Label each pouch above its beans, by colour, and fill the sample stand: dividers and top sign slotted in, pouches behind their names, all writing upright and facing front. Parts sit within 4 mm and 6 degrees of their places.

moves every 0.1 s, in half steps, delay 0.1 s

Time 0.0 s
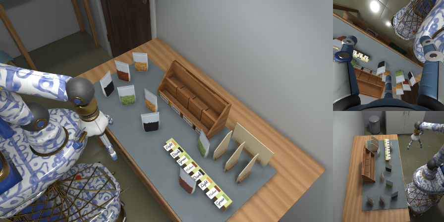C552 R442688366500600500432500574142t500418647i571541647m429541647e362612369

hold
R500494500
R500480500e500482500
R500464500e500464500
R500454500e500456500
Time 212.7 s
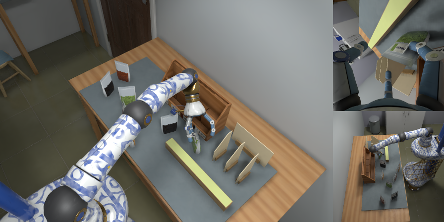C552 R532735401517574435561544566101t500441647i550529647m448530647e475669378

R508500506507466500500
R508500506507464500500
R507500507507464500500
R507500507507464500500
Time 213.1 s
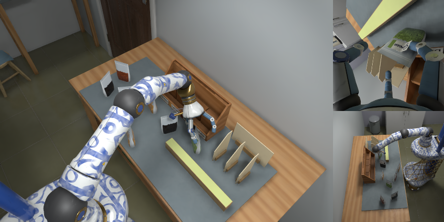C552 R534735402533577445542540582102t500441647i551529647m448530647e469655378

R509500509507464500500
R509500509506464502500i501501500
R506500509506464502500
R506500509509466501500
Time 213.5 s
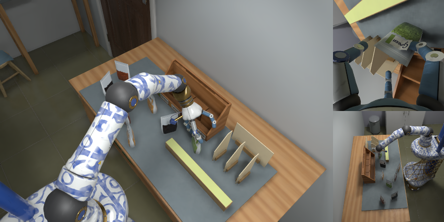C552 R536735405547580462514535592102t500441647i551530647m448530647e465642375

R505500511509464501500i501500500
R505500511507464500500
R504500512507464500500i501500500
R505500513507464500500
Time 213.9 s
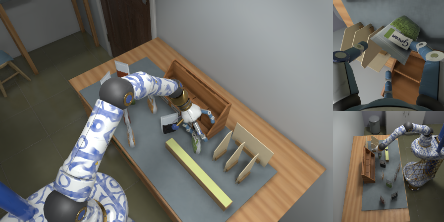C552 R538736408553582478492531595102t500441647i551530647m448530647e463636372

R504500512506468502500
R501500513504474501500i499500500
R500498507503484500500
R500500503
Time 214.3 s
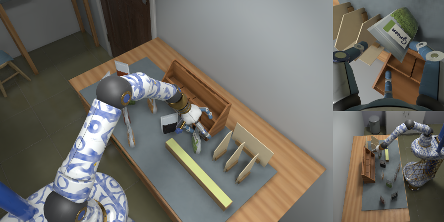C552 R538736411556582494470527592102t500441647i551530647m448530647e463631368

hold
R500500500502500501500
hold
hold
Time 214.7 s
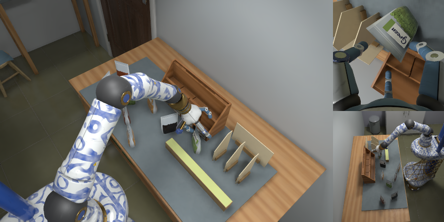C552 R538736411556583495470526592102t500441647i551530647m448530647e463630368

R493498500499498502500t500506500i495497500m505497500
R480498501499496504500t500511500i490494500m510495500
R480502498498492513500t500511500i490494500m510494500
R489510492497484525500t500508500i490494500m510494500
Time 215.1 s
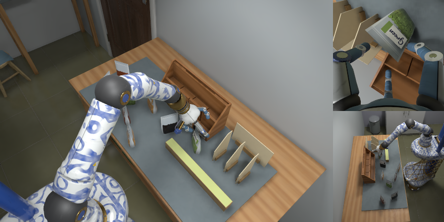C552 R535736411552585496465525590085t500450647i544526647m456525647e464629366

R498516486496478534500i490494500m510494500
R499518484496474541500t500506500i490494500m510494500
R500518486496472544500t500510500i490494500m511494500
R500520486496470544500t500512500i490494500m511494500
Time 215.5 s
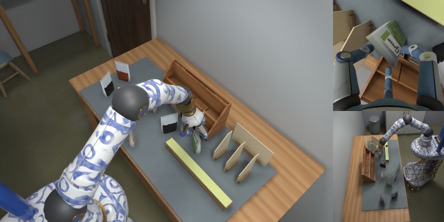C552 R534739409531595500447518583066t500456647i534520647m465520647e475629358

R499516487499472540500t500512500i489494500m511494500
R500512490499478533500t500512500i489494500m511494500
R500510493498486523500t500512500i489494500m511494500
R501508496498492513500t500512500i495497500m505497500
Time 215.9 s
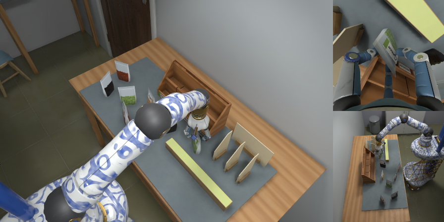C552 R533742407505600501430502571037t500471647i522513647m478513647e490636349

R500504497500496507500t500505500i495497500m505497500
Rt500505500i497498500
Rt500503499i495497498m506497498
Rt500510496i487492493m514492493
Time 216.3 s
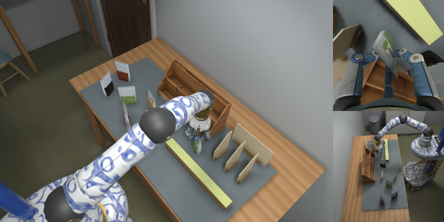C552 R533743406500600501428499569022t500480647i517510647m483509647e493640348

Rt500510495i486492492m515492492
hold
Rt500507497i486492493m511496495
Rm510498496
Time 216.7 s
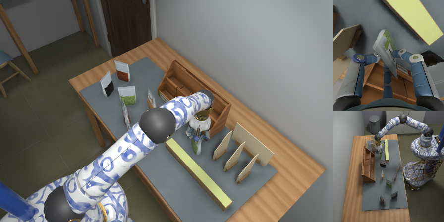C552 R533743406500600501428499569013t500485644i515509646m489503644e493640348

Rm509499496
Ri487492493m508501496
Rt500503498i488492494m507502497
Rt500502499i490493495m506503498
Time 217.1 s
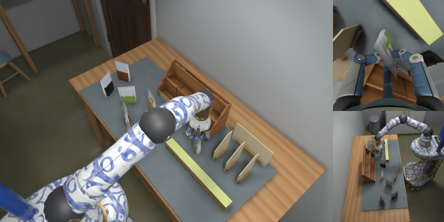C552 R533743406500600501428499569012t500486644i515509646m489502643e493640348

Rm505504499
hold
Rm504501499
Rt500501500i495497498m503501500
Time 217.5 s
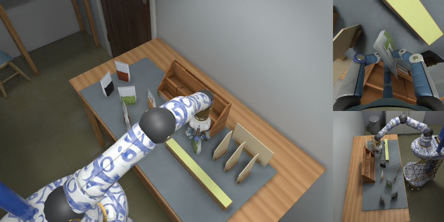C552 R533743406500600501428499569013t500486644i516509646m489502644e493640348

Rt500499500i501500500m500500499
Rm499501500
Rt500498500i501501500m498501500
Rt500498500i501501500m498502501
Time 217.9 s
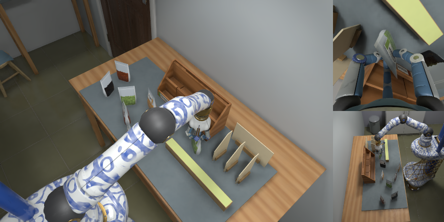C552 R533743406500600501428499569015t500484644i517510647m489502643e493640348

Rt500496500i503502500m497502500
Rt500492501i506503500m491507502
Ri505502500m491508502
Rt500494502m492508502
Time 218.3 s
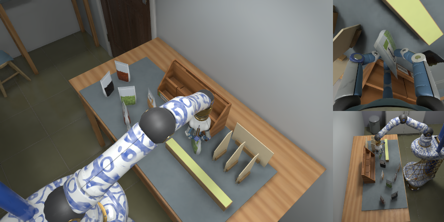C552 R533743406500600501428499569029t500477645i522513647m482507645e493640348

hold
Rt500498501m498503501
hold
hold
R503478500t500502500i497499500m502499500
